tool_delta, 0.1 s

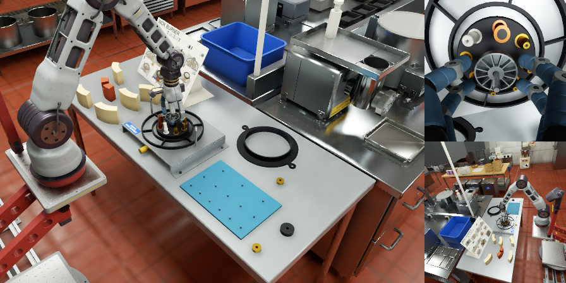R -134 893 1205, -1 100 -1, -46 0 89, 58, tips 19 -37 146, 18 37 147, -18 37 146, -18 -37 147. Base. Camera 1012, 2 65 76, 100 -3 0

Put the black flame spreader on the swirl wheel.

R500500473500500500501t500500500i500500500m500501500r500500500 B500500500
